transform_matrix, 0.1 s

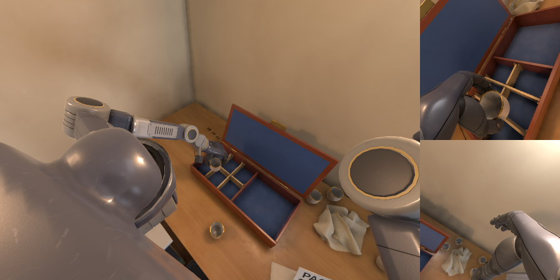R 558 -80 1441, 0 0 -100, 100 0 0, 96, tips 15 -12 123, 21 106 124, 4 106 125, -13 107 122, -28 104 102. L 419 352 921, 0 0 -100, -83 55 0, 49, tips 15 -12 124, 24 -77 126, 6 -77 125, -10 -43 56, -22 -42 51. Base. Head 45 47. Camera 90 59 1561, 48 48 -74, 71 -70 0
right matrix: 0.000 1.000 -0.002 0.558 1.000 0.000 -0.002 -0.080 -0.002 -0.002 -1.000 1.441; gripper: 0.096; thumb: 0.015 -0.012 0.123; index: 0.021 0.106 0.124; middle: 0.004 0.106 0.125; ring: -0.013 0.107 0.122; little: -0.028 0.104 0.102
left matrix: -0.551 -0.834 -0.003 0.419 -0.834 0.551 0.000 0.352 0.002 0.003 -1.000 0.921; gripper: 0.049; thumb: 0.015 -0.012 0.124; index: 0.024 -0.077 0.126; middle: 0.006 -0.077 0.125; ring: -0.010 -0.043 0.056; little: -0.022 -0.042 0.051
base: 0.000 0.000 0.000
head: 0.789 0.825

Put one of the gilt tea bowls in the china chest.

left matrix: -0.484 -0.875 -0.004 0.450 -0.875 0.484 -0.002 0.373 0.003 0.003 -1.000 0.920; gripper: 0.034; thumb: 0.016 -0.028 0.122; index: 0.024 -0.068 0.125; middle: 0.006 -0.068 0.123; little: -0.021 -0.041 0.051
head: 0.787 0.825
